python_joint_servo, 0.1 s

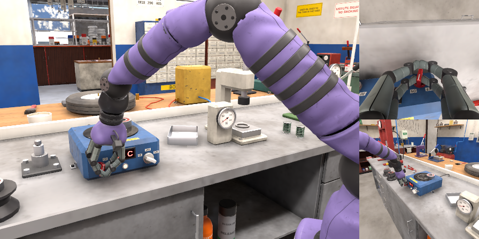R joints -4 39 -20 86 16 43 -65, 666 -111 50, 25 -8 -97, 70 71 12, 0, tips 18 -5 146, 18 6 145, -18 10 146, -18 -11 147. Torso joints 473. Camera 259 547 391, 27 -93 -26, -96 -28 0
arm.servo_j([-0.064, 0.678, -0.351, 1.500, 0.272, 0.745, -1.140])
arm.gripper.move(0.000)
arm.move_thumb(0.018, -0.005, 0.146)
arm.move_index(0.018, 0.006, 0.145)
arm.move_middle(-0.018, 0.010, 0.146)
arm.move_ring(-0.018, -0.011, 0.147)
torso.move(0.473)

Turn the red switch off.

arm.servo_j([-0.159, 0.753, -0.437, 1.381, 0.164, 0.884, -1.033])
arm.move_thumb(0.018, -0.004, 0.144)
arm.move_index(0.018, 0.005, 0.144)
arm.move_middle(-0.018, 0.007, 0.145)
arm.move_ring(-0.018, -0.004, 0.145)
